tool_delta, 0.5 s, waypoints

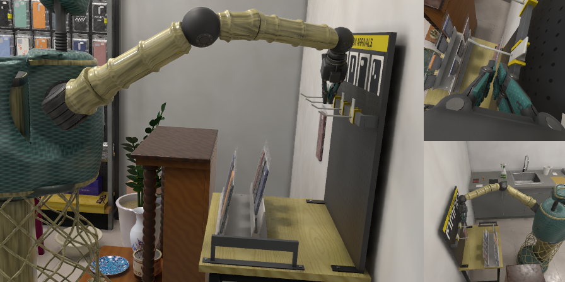R 431 200 1652, 4 86 50, 100 0 -7, 8. Base. Camera 717, 1 23 97, 100 -5 0

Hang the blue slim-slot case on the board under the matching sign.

R469404493501499500518 B500500500
